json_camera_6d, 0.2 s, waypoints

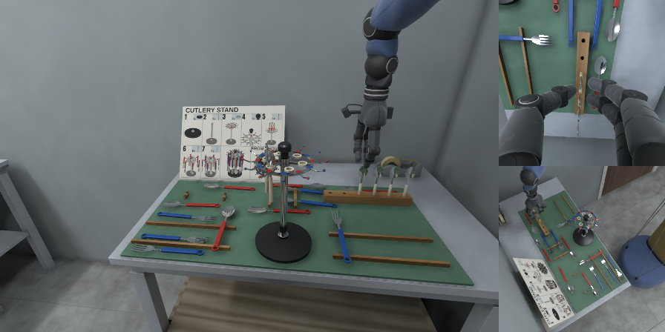R 351 -25 774, 5 90 44, 15 -44 88, 17, tips 0 -21 177, 15 19 178, -15 19 178. Base. Camera 504, -5 -89 -44
{"arm": {"position": [0.351, -0.025, 0.774], "rotation": [-0.988, -0.021, 0.153, 0.147, -0.443, 0.884], "gripper": 0.017, "thumb": [0.000, -0.021, 0.177], "index": [0.015, 0.019, 0.178], "middle": [-0.015, 0.019, 0.178]}, "base": [0.000, 0.000, 0.000]}

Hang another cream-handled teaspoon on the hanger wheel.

{"arm": {"position": [0.351, -0.022, 0.776], "rotation": [-0.988, -0.021, 0.152, 0.146, -0.443, 0.884], "gripper": 0.017, "thumb": [0.000, -0.021, 0.177], "index": [0.015, 0.019, 0.178], "middle": [-0.015, 0.019, 0.178]}, "base": [0.000, 0.000, 0.000]}
